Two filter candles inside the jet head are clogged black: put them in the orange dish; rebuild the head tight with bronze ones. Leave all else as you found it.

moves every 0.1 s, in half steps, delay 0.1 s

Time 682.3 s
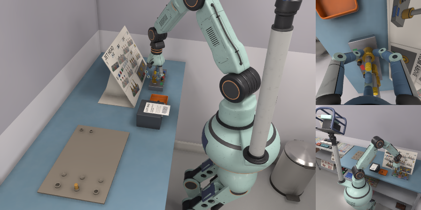C537 R504683559500600500447500585025t500480646i518510647m482511646e540559508

R502500501500616500500
R502500501500618500500
R502500501499616502500
R502500501499616502500
R503500499500618500500
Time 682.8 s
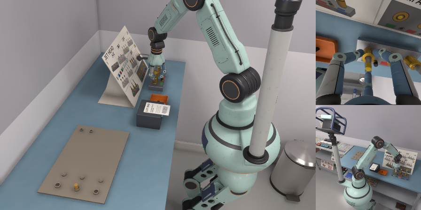C537 R504683559500600500553500585025t500480646i517510646m481510646e540559508

R503500499500618500500
R501500498499618502500
R501500498499618502500
R501500498498616499500t500505498i493497497m506496497
R500500500498616499500t500500499i500499500m501500500
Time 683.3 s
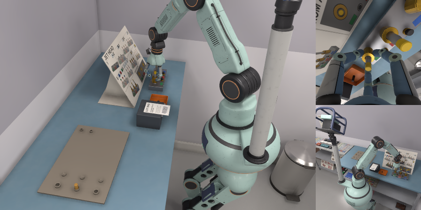C537 R505683559499600500599501489025t500479646i517510646m481510646e540559508

R500500500503564499500t500498500i502501500m498501500
R499500497511470498500t500496500i503502500m496501500
R499500497511406495500t500496500i503503500m496501500
R498500499504384493500
R499500502502382494500i502502500m499501500
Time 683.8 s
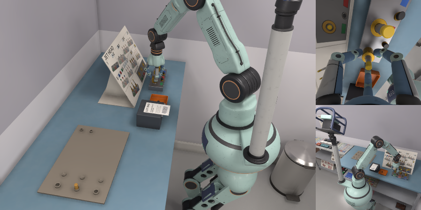C537 R505683559501600504593501464031t500476646i520512647m478511646e540558506

R502500501499384494500i502501500m500501500
R502498501500384493500
R500500500500386493500
R498500499500384493500m500501500
R500500500500382493500
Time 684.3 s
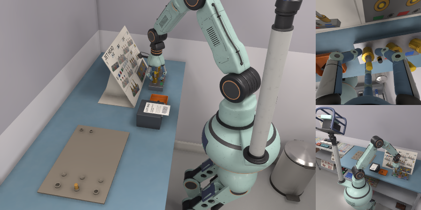C537 R505683559501600506566495575036t500474646i523514647m477512647e540558506

R500500500500384493500
R500500500498384492500
R500500500498384492500
R500500500499384494500
R500500500499382494500
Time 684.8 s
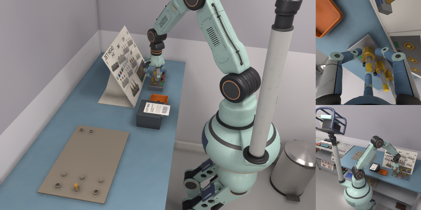C537 R505683559501600506472495596036t500474646i523514647m477513647e539558506

R500500500500384493500
R500500500500386493500
R500500500500382493500
R500500500500382493500
R500500500500384493500
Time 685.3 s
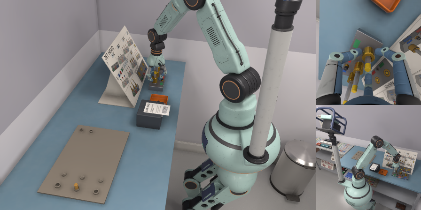C537 R505683559501600506400500506036t500474646i523514647m477513647e540558506

R500500500500384493500
R500500500500382493500
R500500500500382493500
R500500500500384493500
R502500501496384495500t500504500i495497500m504498500
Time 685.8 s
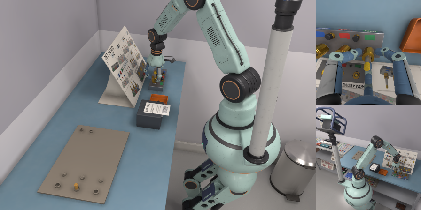C537 R505683559501600505451505413036t500474646i523514647m477513647e540558506

R501500503492384497500
R501500503491410499500t500504500i495497500m504497500
R500500500496456499500t500504501i495497500m504497500
Rt500504501i495497500m501500500
Rt500501500i498498499m502499499
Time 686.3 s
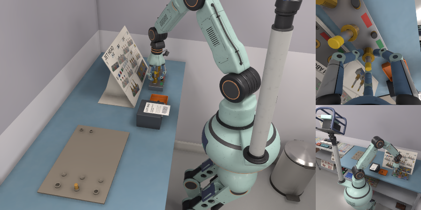C537 R505683559500600500533500406028t500478647i518511647m480511647e540559508

Rt500504497i493495496m507496497
R500502500500526500500t500508495i488493493m513493494
R500502500499574502500i489494494m511494495
R500500500499606502500t500507497
R500500500498614499500t500508497
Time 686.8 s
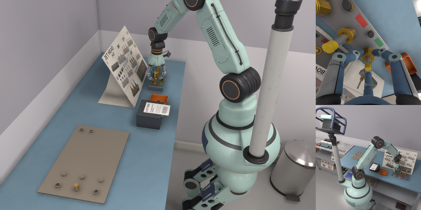C537 R505683559500600500508500400025t500479646i517510647m482511646e540559508

R500500500498616499500t500509497i487494494m511493495
R500500500499616502500t500510496i486493493m513492494
R500500500499616502500i485493493
R499500502500618500500
R499500502500618500500
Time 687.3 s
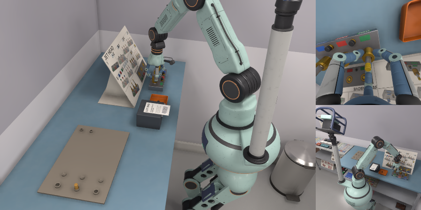C537 R505683559500600500415500448025t500480646i517510647m482511646e540559508

R499500502499616502500
R501500503499616502500
R502500501500616500500
R500500500500618500500
R500500500499616502500m512491494
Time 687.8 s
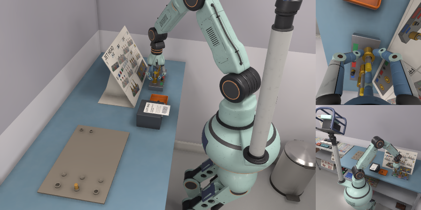C537 R505683559500600500416500554025t500480646i518510647m482511646e540559508

R502500501499618502500
R502500501499618502500
R502500501500616500500
R502500501500614500500
R502500501499616502500
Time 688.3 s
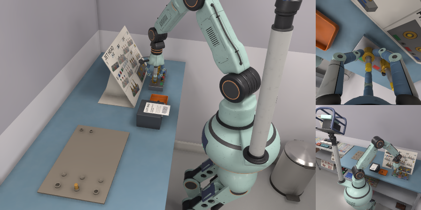C537 R504683559500600500512500599025t500480646i518510647m482510646e540560508

R502500501499618502500
R502500501499618502500
R500500500500618500500
R501500498498616499500
R500500500499616502500
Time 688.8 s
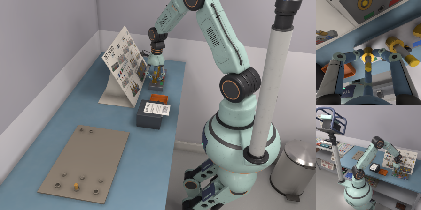C537 R504683559500600500594500533025t500479646i517510647m482510646e540560508

R500500500500618500500t500505498i492497497m506496497
R500500500500618500500t500499500i500499500m501500500
R500500500503564499500t500498500i502501500m498501500
R499500497508472498500t500496500i504502500m497502500
R499500497511408495500t500496500m496502500
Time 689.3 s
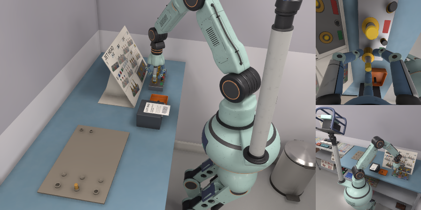C537 R505683559500600501582500442028t500478646i518510647m480511647e540559508

R500500500506388494500t500498500
R500500500502388494500t500499500i503502500m498501500
R500500500500390493500
R500500500500388493500t500499500
R500500500499388494500
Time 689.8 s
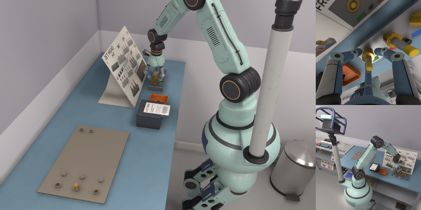C537 R505683559501600506593497536036t500474646i523513647m477513647e540558506

R500500500499390494500
R500500500500388493500
R500500500500388493500
R500500500500388493500
R499500502500390493500
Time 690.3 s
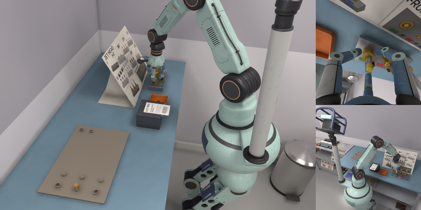C537 R505683559501600506512494599037t500473646i523513647m477513647e540558506

R500500500500388493500
R500500500500386493500
R500498500500388493500
R500500500500388493500
R500500500498388492500
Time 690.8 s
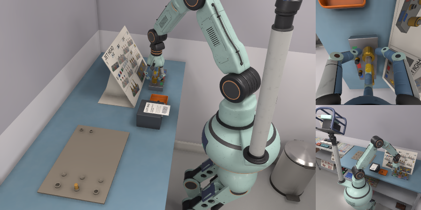C537 R505683559501600506419497558037t500473646i523513647m477513647e540558506

R500500500498388492500
R500500500500388493500
R500500500498388496500t500505500i495497500m505498500
R502500501491388499500
R501500503489412498500t500505500i495497500m505497500
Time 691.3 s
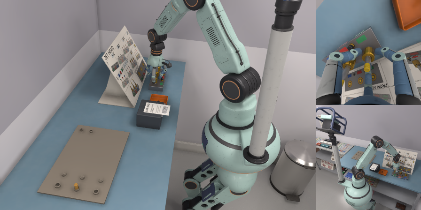C537 R504683559500600505410503457036t500474646i523513647m477513647e540559506

R499500502494458498500t500505500i494497500m505497500
R500500500500490500500t500502500i499500499m501500499
Rt500504498i493496496m506497497
Rt500508496i488493493m511494494
R500502500500526500500t500507497i490493495m511495495
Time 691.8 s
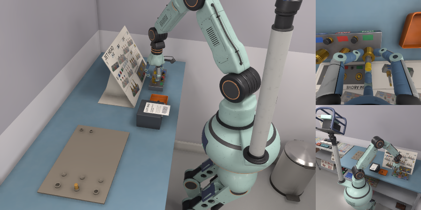C537 R505683559500600500434500425028t500479647i519511648m480511647e540559508

R500500500500568500500t500505498i491494496m510495496
R500500500499598502500i491495497m509496497
R500500500499608502500
R500500500497608501500t500506497i489496496m509495496
R500500500497606501500t500507497i488495495m510494495
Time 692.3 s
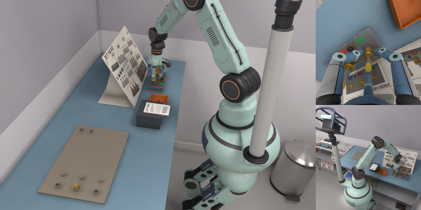C537 R505683559500600500402500481026t500479646i519510647m482511647e540559508

R500500500500608500500
R500500500500608500500
R500500500500608500500
R500500500500610500500
R500500500499610502500
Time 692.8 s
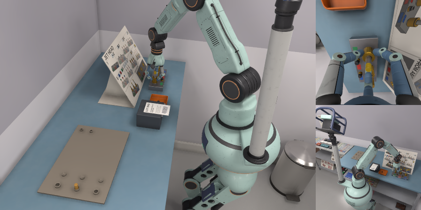C537 R505683559500600500433500574026t500479646i519510647m482510646e540560508

R500500500499608502500
R499500502500608500500
R499500502500606500500
R500500500499608502500
R502500501499610502500
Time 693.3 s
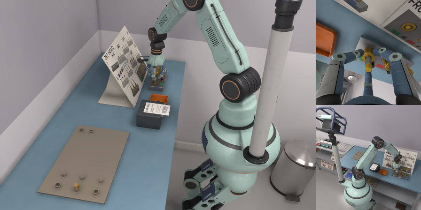C537 R504683559500600500529500596026t500479646i519510647m482510646e539560508

R502500501500610500500
R500500500500608500500i487498495m508494496
R500500500500608500500t500504499i494500498m503496499
R500500500500608500500t500499500i500501500m499498500
R500500500500558500500t500498500i502502500m497499500
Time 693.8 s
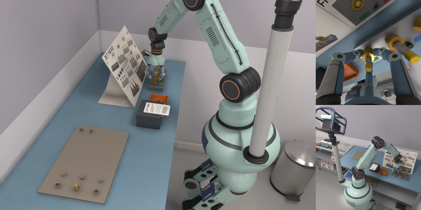C537 R505683559500600500597500523026t500479646i519508646m484513646e540560508

R500500500500466500500t500496500i504503501m495499500
R500500500500430500500i503503500
R500500500500460500500
R500500500500490500500i502502500
Ri501502500m499501500
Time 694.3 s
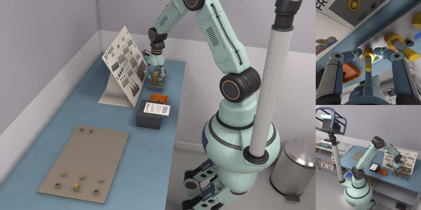C537 R505683559500600500596500529034t500475647i523511647m479513647e540560508

hold
Rt500505500i494498500m504497500
Ri495498500m504497500
Rt500505500i495498500m504497500
Rt500501500i495497500m505497500
Rt500504498i494497497m505497497
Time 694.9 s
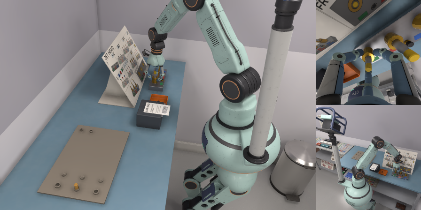C537 R504683559500600500596500529028t500478647i519510647m481511647e540560508

Rt500513494i483491491m516491491
Rt500522489i474486483m526485483
Rt500518491i478488486m522488487
hold
Rt500519490i476486484m523486485
Rt500516493i480489489m519488489
hold
hold
Ri480489488
Rt500517492i478488487m521487488
R502498501t500520490i476487484m523485485
Rt500522489i473485482m526484483
Rt500523488i472485481m527483482
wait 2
R502498501500516500500
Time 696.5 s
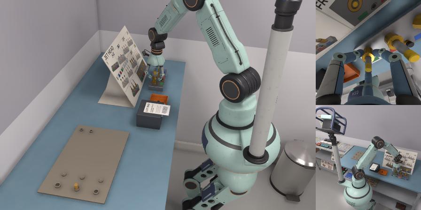C537 R505683559500600500596500529024t500480646i517509646m483510646e540560508

R502498501500532500500
R500498500500540500500
R502498501500540500500
R502498501500540500500
R502498501500538500500i471487481m524481482
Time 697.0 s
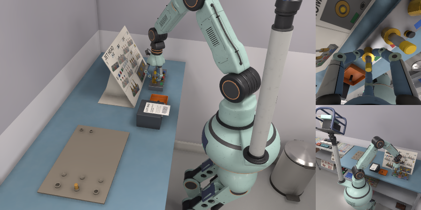C537 R505683559500600500600500503024t500479646i518508646m484511646e540560508

R502498501500524500500
Ri469490481m523478482
hold
Ri469492482m522477482
Rt500518491i476494487m519485487
Rt500506498i491498497m506493497
Rt500499500i501500500m499500500
Rt500497500i503501500m497501500
